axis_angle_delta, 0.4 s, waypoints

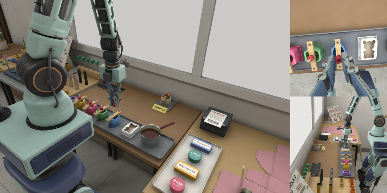R 342 26 130, 0 0 -100, 18 -98 0, 15. Base. Camera -229 -519 634, 72 47 -52, 56 -83 3

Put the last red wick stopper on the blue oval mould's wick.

position: -0.8 0.2 -1.0; rotation: -0.94 0.08 -0.32 0.6; gripper: 0.9
base: 0.0 0.0 0.0
